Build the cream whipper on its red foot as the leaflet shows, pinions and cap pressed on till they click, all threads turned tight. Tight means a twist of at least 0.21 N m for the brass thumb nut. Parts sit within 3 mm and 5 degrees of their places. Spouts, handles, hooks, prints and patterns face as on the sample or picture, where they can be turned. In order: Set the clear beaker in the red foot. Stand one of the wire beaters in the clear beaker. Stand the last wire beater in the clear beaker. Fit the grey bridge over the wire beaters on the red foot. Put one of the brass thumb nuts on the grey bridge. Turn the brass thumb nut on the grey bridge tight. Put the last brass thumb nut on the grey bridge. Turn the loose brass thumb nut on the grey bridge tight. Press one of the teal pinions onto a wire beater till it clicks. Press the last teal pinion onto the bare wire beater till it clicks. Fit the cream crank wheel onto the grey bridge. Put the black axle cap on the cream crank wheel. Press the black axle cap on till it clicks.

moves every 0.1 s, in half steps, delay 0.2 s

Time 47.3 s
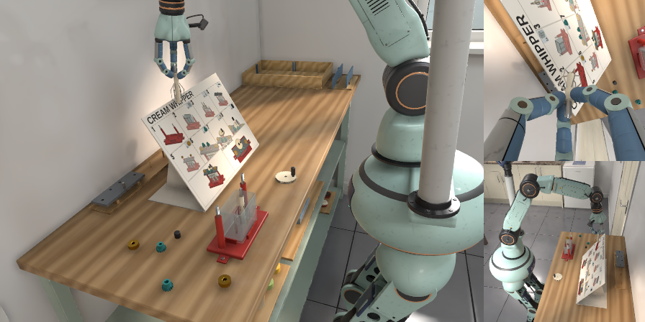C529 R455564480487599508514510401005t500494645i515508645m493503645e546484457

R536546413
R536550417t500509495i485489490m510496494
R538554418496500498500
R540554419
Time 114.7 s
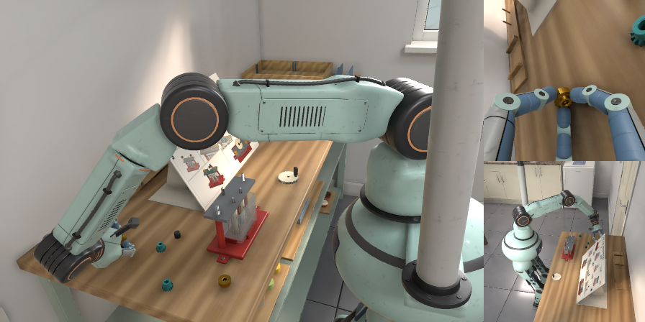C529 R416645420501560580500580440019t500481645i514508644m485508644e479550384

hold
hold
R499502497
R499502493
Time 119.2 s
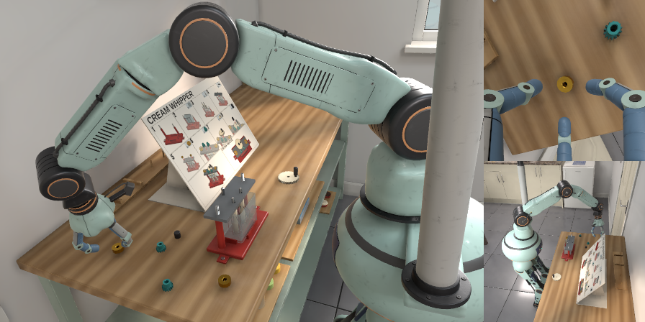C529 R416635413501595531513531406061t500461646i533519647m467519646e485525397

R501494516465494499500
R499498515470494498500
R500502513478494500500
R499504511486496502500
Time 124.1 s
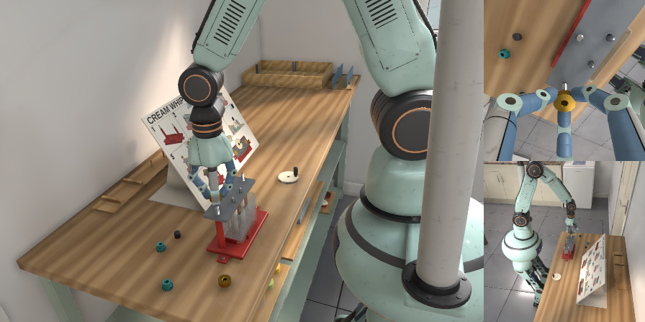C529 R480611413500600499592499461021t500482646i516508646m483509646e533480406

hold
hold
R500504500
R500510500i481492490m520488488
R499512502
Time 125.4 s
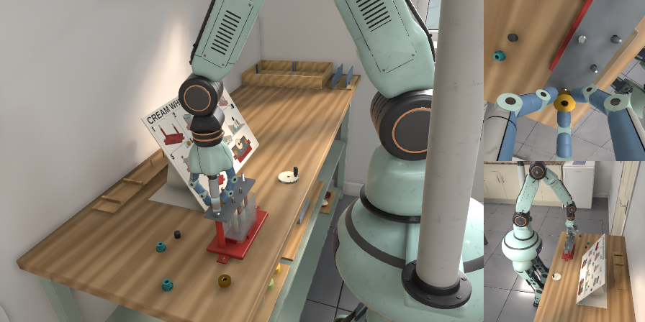C529 R479616413501600500592499461021t500482646i515509646m483509646e528483407

R502512501
R500512500
R500508500
hold
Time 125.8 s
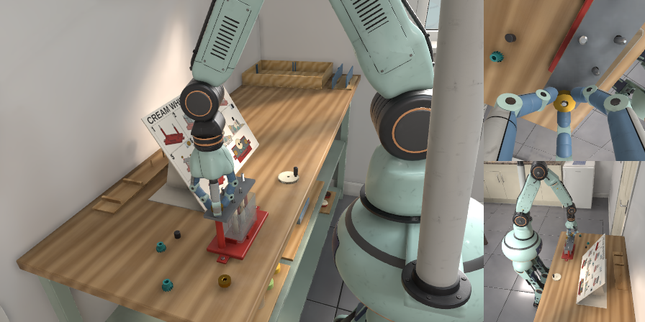C529 R480619413501600500592499461021t500482646i515509646m483509646e526484407

hold
R500504500500516500500
R501504498500536500500i483491490m520490488
R501504498500566500500
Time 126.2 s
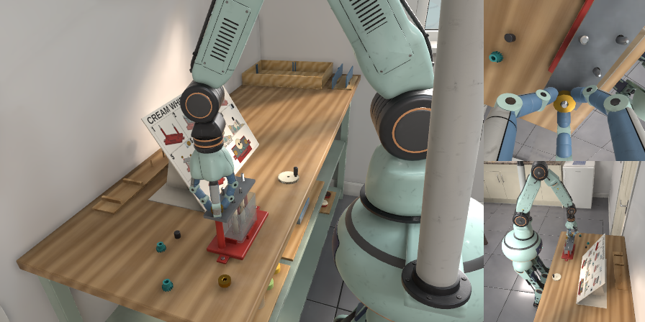C529 R480619413501600499590499457020t500483646i515509646m483509646e526484407

R500504500500594500500
R500504500500604500500i481493490m518489489
R500504500501608498500
R500504500499610497500
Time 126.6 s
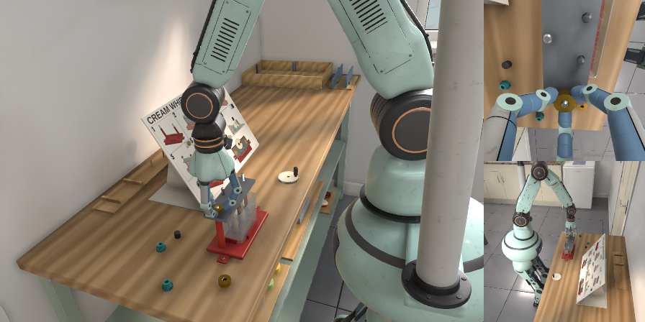C529 R480619413500600500549499413020t500483646i516508646m484510646e526484407

R500504500500608500500
R500504500500610500500t499512494i481494491m518488490
R498502499500608500500
R497504501500608500500
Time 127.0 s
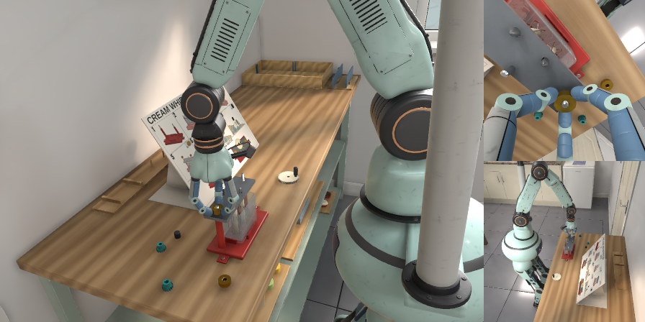C529 R480619413501600500470500405020t500483645i516509646m484510646e526484407

R497504501500610500500
R497504501500612500500
R497504501500610500500
R497504501500608500500
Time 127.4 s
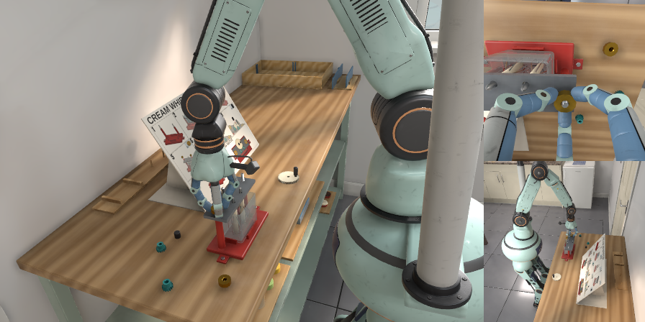C529 R480619412501600500410501456021t500483645i516509646m484510646e526484407

R498504504500610500500
R498504504500608500500
R498504504500610500500
R498504504500608500500
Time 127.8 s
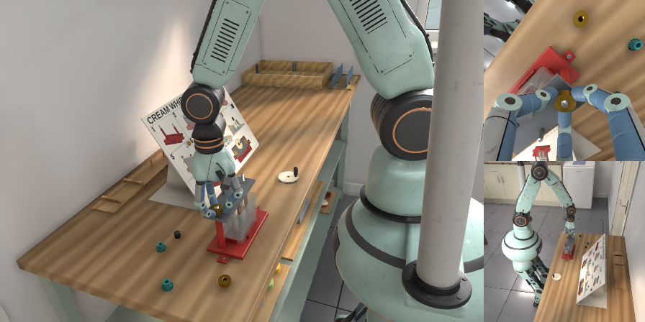C529 R480619412501600500406501535021t500482646i516508646m484510646e526484407

R499504502500610500500
R501504503500610500500
R501504503500608500500
R501504503500610500500i480495490m517488490
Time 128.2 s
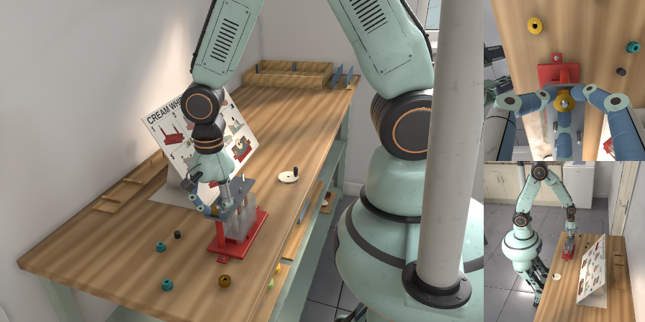C529 R480619412501600499460501592021t500482646i516508646m484509646e526484407

R501504503501608498500
R501504503501610498500
R501504503500608500500
R502504501500610500500
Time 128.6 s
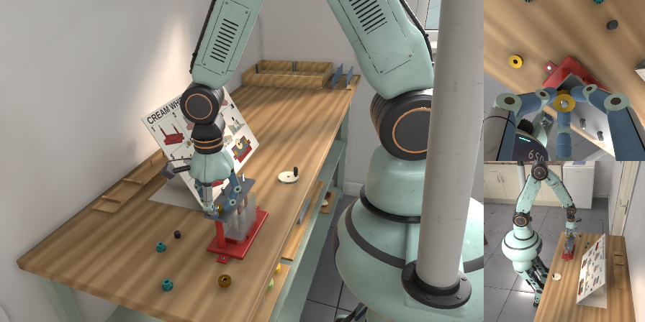C529 R479619412501600500539500592021t500482646i516508646m483509646e525484407

R502504501500612500500
R502504501500610500500
R502504501500602500500
R502504501501564498500
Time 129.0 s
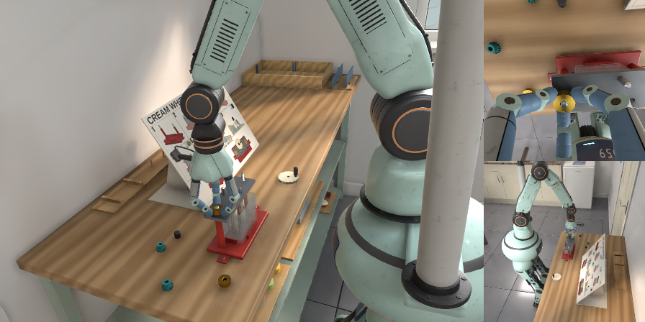C529 R479620413500600499594500534021t500482646i515509645m483509646e526484407

hold
hold
R500502500500502500500
hold
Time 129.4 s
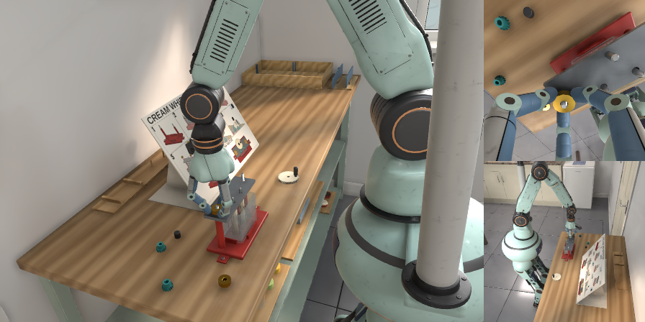C529 R479620413501600500600499507021t500482646i515509645m483508646e525484407

R502504501500500500500t500510496i486495494m514492493
R500502500500496500500t500503499i495498498m505497498
R501500498500490500500t500499500i501500500m499500500
R501498498500480500500t500497500i503501500m498501500
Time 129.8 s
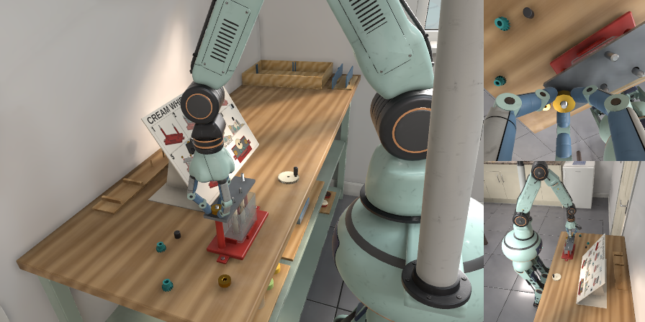C529 R479619413501600500600499508022t500481646i515509646m482509646e526484407

R500498500500464500500t500496500i503502500m497502500
R500498500500434500500
R500498500500406500500i502501500
R500498500500394500500t500498500i503501500m499502500
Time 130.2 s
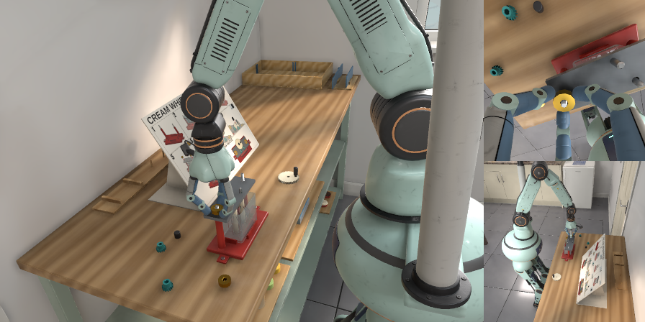C529 R480619413501600499593500536029t500477646i518511646m479510646e526484407

R500500500500392500500
R500500500500392500500
R500500500500392500500i501501501
R500500500500392500500t500499501
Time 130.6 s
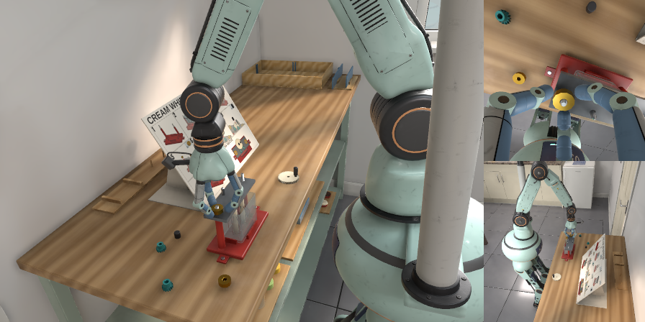C529 R480619413501600500538500592033t500475646i521512646m478512646e526484407

R500500500500390500500
R500500500500392500500
R500500500500390500500
R500500500498390499500
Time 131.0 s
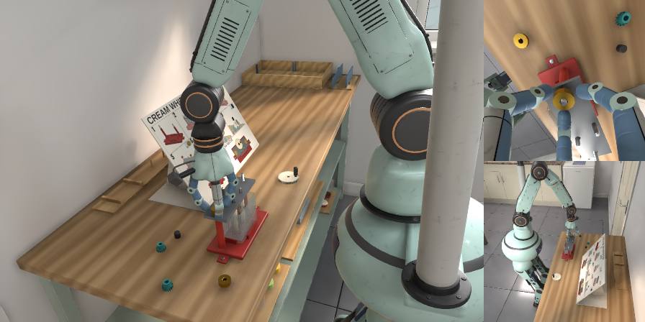C529 R480619413501600500459500591034t500474647i522513647m478512646e526484407

R500500500498392499500
R500502500500390500500
R500502500500392500500
R500500500500394500500
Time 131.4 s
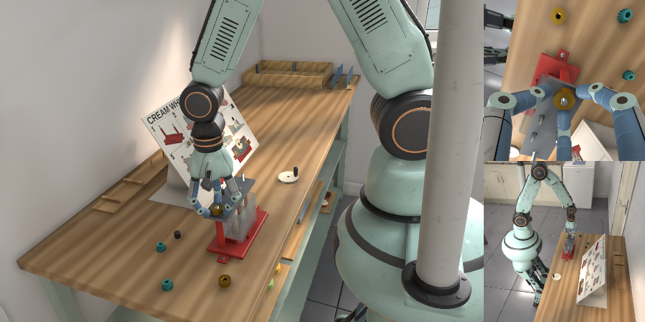C529 R480619413501600499405501532034t500474647i522513647m478512646e526484407

R500500500500390500500
R500500500500390500500
R500500500500392500500
R500500500499392502500
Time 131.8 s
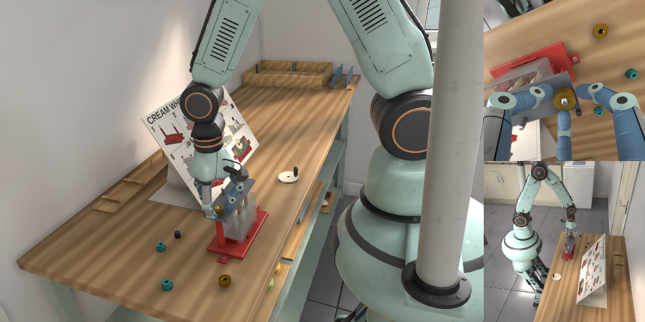C529 R480619413501600500411501454034t500474647i522513647m478512646e526484407

R500500500500392500500
R500500500500390500500
R500500500500392500500
R500500500500392500500
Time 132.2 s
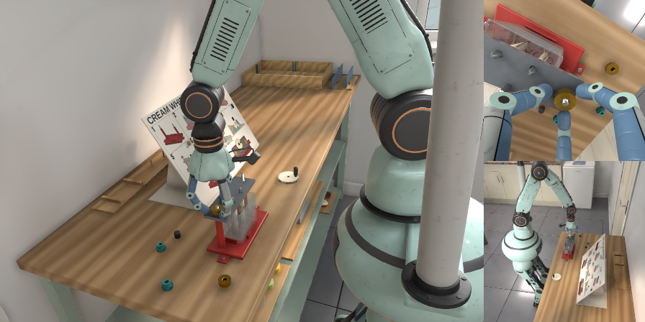C529 R479619413501600499473500404034t500474647i522513647m478512646e526484407

R500500500500392500500
R500500500500392500500
R500500500500392500500
R500500500500392500500
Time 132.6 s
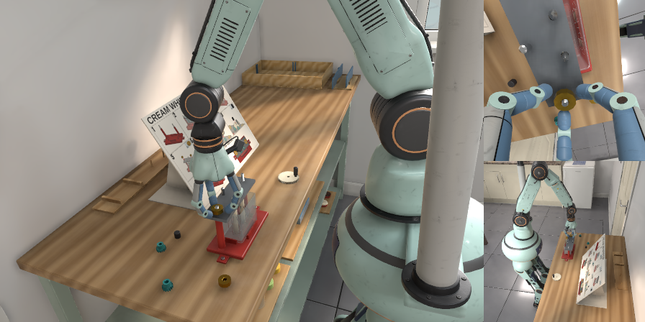C529 R480619413501600500552499414034t500474647i522513647m478512646e526484407

R500500500499398502500
R500500500499434502500
R502500501500478500500
hold
